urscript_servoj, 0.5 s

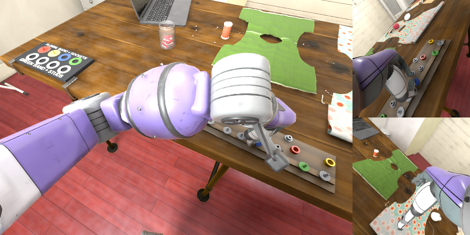R joints 151 69 -76 97 -92 96 -152, 500 -351 311, 0 0 -100, 100 0 0, 96, tips 15 -12 123, 21 106 124, 4 106 125, -13 107 122. L joints 86 10 -66 123 37 -89 37, 389 -138 26, 5 -6 -100, -59 80 -8, 2, tips 18 -35 107, 18 -60 108, 6 -43 74, -10 -40 66. Torso joints 335. Base. Head 11 55. Camera 182 14 354, 56 11 -82, 20 -98 0
servoj([2.6365, 1.2040, -1.3266, 1.6961, -1.6118, 1.6791, -2.6579]) # right
rq_move(0) # right
set_thumb([0.015, -0.012, 0.123]) # right
set_index([0.021, 0.106, 0.124]) # right
set_middle([0.004, 0.106, 0.125]) # right
set_ring([-0.013, 0.107, 0.122]) # right
servoj([1.5039, 0.1735, -1.1434, 2.1492, 0.6536, -1.5579, 0.6411]) # left
rq_move(250) # left
set_thumb([0.018, -0.035, 0.107]) # left
set_index([0.018, -0.060, 0.108]) # left
set_middle([0.006, -0.043, 0.074]) # left
set_ring([-0.010, -0.040, 0.066]) # left
set_torso([0.335])
set_base([0.000, 0.000, 0.0000])
set_head([0.1993, 0.9601])

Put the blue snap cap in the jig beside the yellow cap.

servoj([1.4867, 0.1804, -1.1559, 2.1455, 0.6484, -1.5440, 0.6319]) # left
rq_move(249) # left
set_thumb([0.018, -0.035, 0.106]) # left
set_index([0.019, -0.060, 0.108]) # left
set_middle([0.006, -0.044, 0.074]) # left
set_ring([-0.010, -0.040, 0.065]) # left
